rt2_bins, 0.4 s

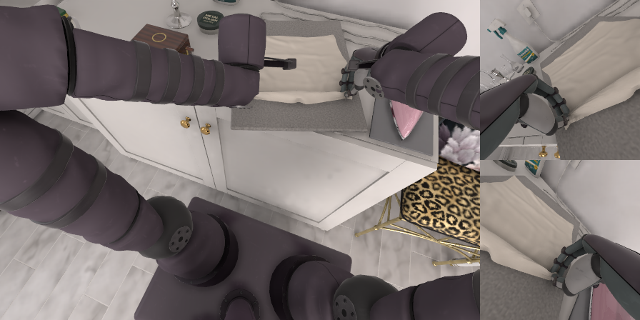R 552 -84 888, 2 1 -100, 94 34 2, 0, tips 15 36 138, 24 48 140, 6 47 140, -9 36 58, -23 35 52. L 463 167 889, 3 1 -100, -94 -34 -3, 0, tips 16 -37 139, 23 -48 140, 7 -47 140, -9 -36 57, -23 -36 52. Camera 31 23 1358, 43 17 -89, 36 -93 0

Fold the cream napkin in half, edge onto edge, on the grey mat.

0 128 127 127 128 128 128 255 128 126 128 128 130 129 128 130 128 128 128 128 128 128 129 128 128 127 128 128 128 255 128 130 128 128 126 128 128 126 128 128 128 129 128 129 129
